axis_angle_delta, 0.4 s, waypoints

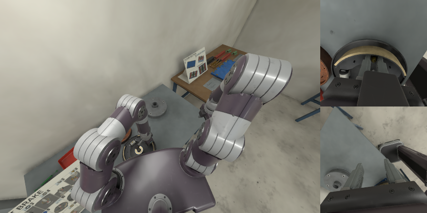R 262 -361 311, 0 0 -100, -100 8 0, 54. L 290 8 86, 0 0 -100, -87 -49 0, 19. Base. Camera 13 -20 909, 57 -14 -81, -25 -97 0

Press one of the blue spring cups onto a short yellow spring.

right position: 0.0 0.0 0.0
left position: -0.1 0.0 3.2
base: 0.0 0.0 0.0
